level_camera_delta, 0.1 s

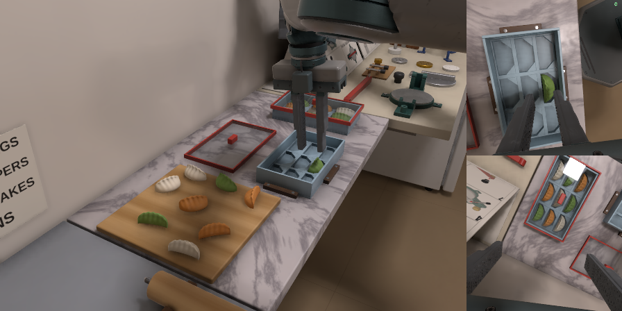R 131 248 1058, 0 100 0, -19 0 -98, 128. L 160 408 751, 12 99 -6, 87 -14 -48, 30. Camera 473, 0 50 86, 100 0 0

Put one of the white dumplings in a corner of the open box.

R500500500500500500500 L471495469501476502500
